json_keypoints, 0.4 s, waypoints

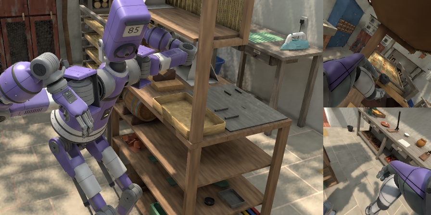R 239 -367 258, -18 18 -97, 98 5 -17, 80, tips 15 -1 124, 21 95 125, 4 94 125, -12 95 122. L -258 670 297, -10 95 -30, 99 9 -6, 21, tips 15 -22 124, 15 -72 125, 7 -43 74, -10 -40 66. Base. Camera 1037 -1126 864, -48 76 -44, 83 55 5
{"right": {"points": [260.8, -388.8, 374.4, 189.9, -369.4, 267.1, 288.5, -364.3, 249.7], "thumb": [15.1, -0.9, 124.5], "index": [20.8, 94.5, 125.4], "middle": [4.0, 94.2, 125.4], "ring": [-12.4, 95.4, 121.7]}, "left": {"points": [-245.2, 556.2, 333.4, -237.2, 671.6, 295.5, -278.3, 667.9, 298.1], "thumb": [14.6, -21.5, 124.0], "index": [14.9, -72.3, 125.0], "middle": [6.5, -43.3, 73.9], "ring": [-9.9, -40.0, 66.0]}, "base": [0.0, 0.0, 0.000]}

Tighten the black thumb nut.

{"right": {"points": [260.8, -388.8, 374.4, 189.7, -369.5, 267.2, 288.3, -364.3, 249.6], "thumb": [15.3, -0.9, 124.7], "index": [21.1, 94.7, 125.6], "middle": [4.0, 94.1, 125.4], "ring": [-12.5, 95.2, 121.7]}, "left": {"points": [-225.7, 562.7, 330.3, -245.0, 679.0, 297.0, -291.1, 660.7, 296.7], "thumb": [14.6, -15.4, 124.0], "index": [14.8, -76.9, 125.0], "ring": [-9.9, -40.0, 66.1]}}
